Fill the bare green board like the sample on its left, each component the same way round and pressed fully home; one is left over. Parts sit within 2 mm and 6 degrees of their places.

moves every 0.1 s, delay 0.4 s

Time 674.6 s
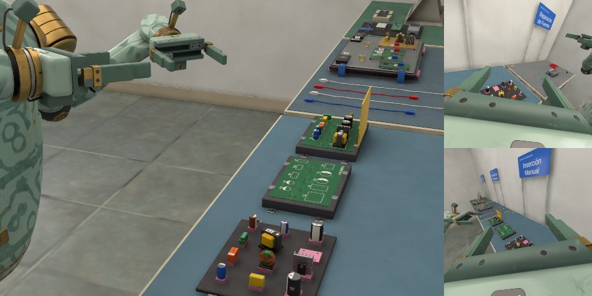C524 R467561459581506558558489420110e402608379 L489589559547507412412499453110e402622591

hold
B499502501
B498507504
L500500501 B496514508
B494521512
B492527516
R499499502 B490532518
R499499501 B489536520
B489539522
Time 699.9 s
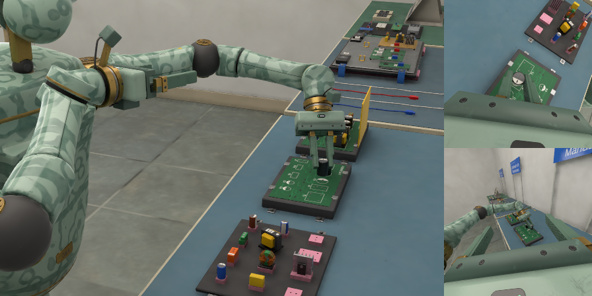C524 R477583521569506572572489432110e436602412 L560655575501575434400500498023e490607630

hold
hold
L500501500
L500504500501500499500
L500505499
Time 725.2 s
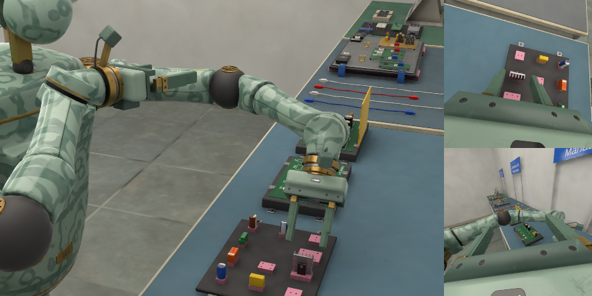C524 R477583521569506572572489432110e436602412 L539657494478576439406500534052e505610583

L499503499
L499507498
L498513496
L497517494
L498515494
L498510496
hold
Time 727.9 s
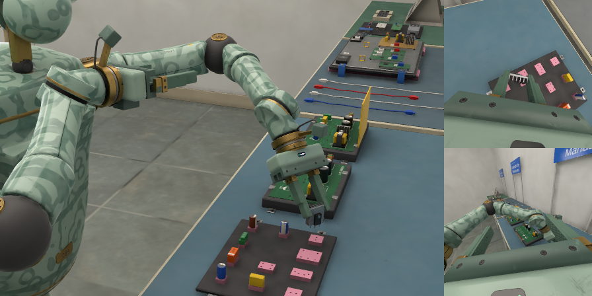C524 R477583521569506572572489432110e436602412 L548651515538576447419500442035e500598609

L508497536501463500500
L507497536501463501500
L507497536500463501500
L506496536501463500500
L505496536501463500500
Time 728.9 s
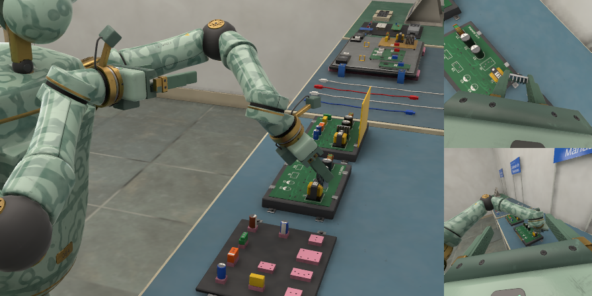C524 R477583521569506572572489432110e436602412 L557648552560576523537499407035e499589606

L500509530500466501500
L500519520500476500500
L500526510500488500500
L499524504
L499516501
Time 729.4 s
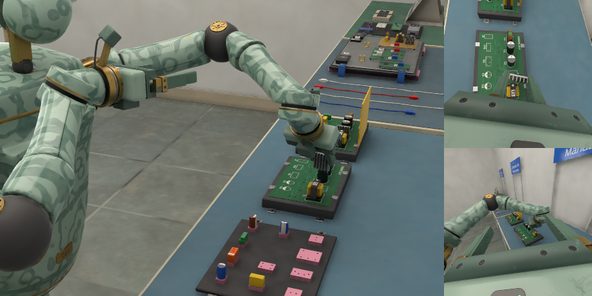C524 R477583521569506572572489432110e436602412 L559648571532577555586500450035e501588599

L499508500500500500500
hold
hold
hold
hold
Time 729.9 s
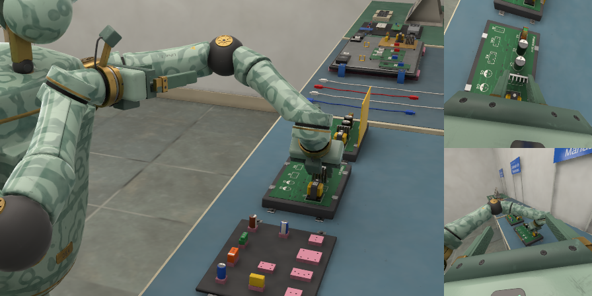C524 R477583521569506572572489432110e436602412 L559659575523577560594500465035e503595596

L499501500
L499502499
L499504499
L500505500
L500508500
L499510500
L499511500
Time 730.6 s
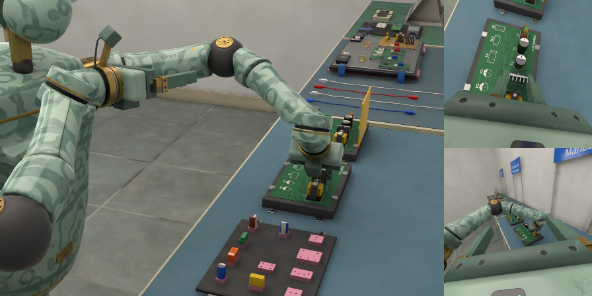C524 R477583521569506572572489432110e436602412 L559660575522577560594500465035e503596595

L500512500
hold
L500512500499500500500
L499508500
L499503500
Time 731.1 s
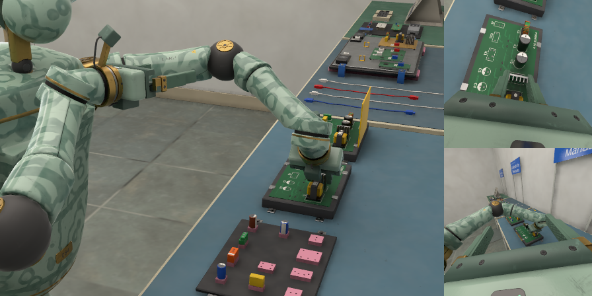C524 R477583521569506572572489432110e436602412 L559663575523577560594500465035e503598595

L499499500
L499496500
hold
hold
L500496499500500500500
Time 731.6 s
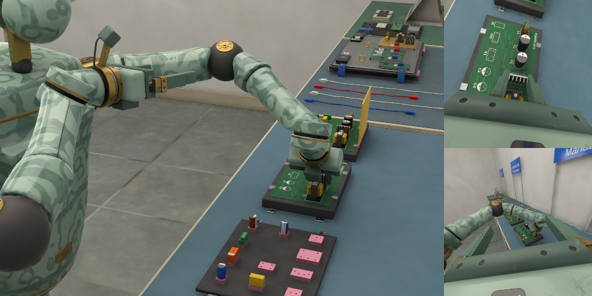C524 R477583521569506572572489432110e436602412 L559663575523576561594499466035e504598595

hold
hold
L499496499500500500510
L499496499500500500508
L498497499
L499494499
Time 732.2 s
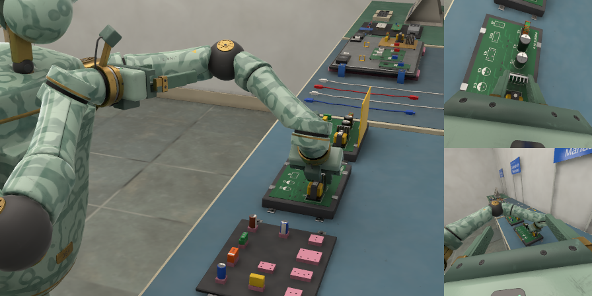C524 R477583521569506572572489432110e436602412 L559663575523577560594499465035e503598595

L498487496
L495478491
L492473485
L483479475
L473490465499500500485
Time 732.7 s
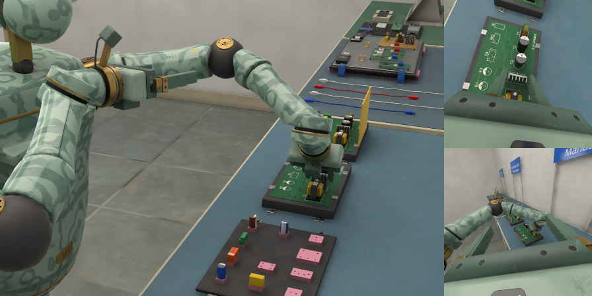C524 R477583521569506572572489432110e436602412 L559660574523577560594499465043e503596595

L467499460
L464505459499499501500
L464508459
L464508458499500501500
L464507458
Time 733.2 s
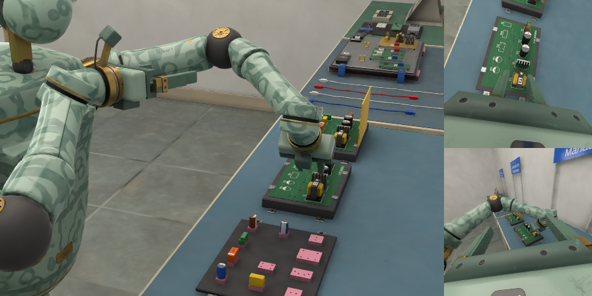C524 R477583521569506572572489432110e436602412 L550651561523577559594499465028e502589590

L464508459499500501500
L465509459499500501500
L466509460498500501500
L467510462
L470511467
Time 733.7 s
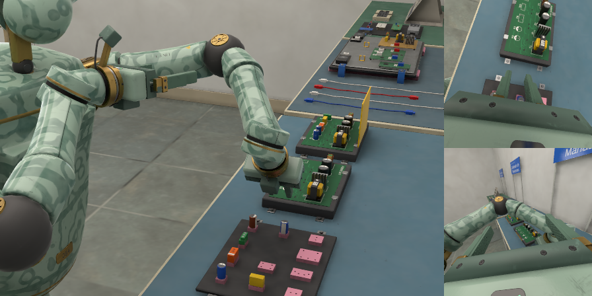C524 R477583521569506572572489432110e436602412 L531655539522578558594499465028e502590576

L480511478
L490510490499500500500
L496506498
hold
L500500500
